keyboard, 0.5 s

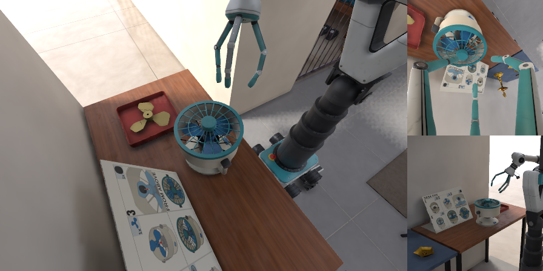R 73 346 393, -11 81 -58, 63 -39 -67, 90, tips 0 -51 200, 44 25 200, -45 26 200. Camera 1414, -1 84 54, 100 2 0

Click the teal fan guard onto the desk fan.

esc
